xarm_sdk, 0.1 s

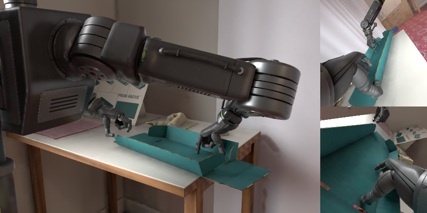R 459 -267 752, 0 -1 -100, 22 98 -1, 56, tips 13 -7 103, 13 87 104, 5 37 62, -8 34 55, -18 33 50. L 381 22 792, 13 -32 -94, -36 87 -34, 28, tips 13 -12 91, 13 -67 92, 5 -37 63, -8 -34 56, -17 -33 50. Base. Camera -332 -597 1082, 82 53 -20, 54 -84 -1
right.set_servo_cartesian([458.5, -266.6, 751.8, -179.6, 0.3, 167.3])
right.set_gripper_position(594)
right.move_thumb(13.3, -7.0, 102.9)
right.move_index(12.7, 87.2, 104.1)
right.move_middle(5.3, 36.7, 62.0)
right.move_ring(-8.4, 33.5, 55.2)
right.move_little(-18.2, 32.9, 50.1)
left.set_servo_cartesian([380.7, 22.4, 791.9, -160.0, 0.0, -157.6])
left.set_gripper_position(294)
left.move_thumb(13.3, -11.6, 90.6)
left.move_index(13.4, -67.4, 91.5)
left.move_middle(4.9, -36.9, 62.6)
left.move_ring(-8.1, -33.9, 55.5)
left.move_little(-17.4, -32.9, 50.2)
base.move(0.0, 0.0, 0.0)

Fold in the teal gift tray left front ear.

right.set_servo_cartesian([457.7, -268.7, 746.7, -178.6, 0.1, 167.3])
right.set_gripper_position(442)
right.move_thumb(14.0, -6.3, 103.0)
right.move_index(13.9, 75.2, 106.7)
right.move_middle(5.3, 36.7, 61.4)
right.move_ring(-8.5, 33.6, 54.5)
right.move_little(-18.0, 32.9, 50.2)
left.set_servo_cartesian([386.9, 20.6, 774.2, -160.0, 0.1, -157.6])
left.set_gripper_position(306)
left.move_thumb(13.2, -10.5, 90.3)
left.move_index(12.7, -67.5, 91.6)
left.move_middle(5.4, -36.9, 62.1)
left.move_ring(-8.2, -34.1, 55.7)
left.move_little(-17.2, -32.9, 50.4)
base.move(-0.2, 0.0, 0.0)
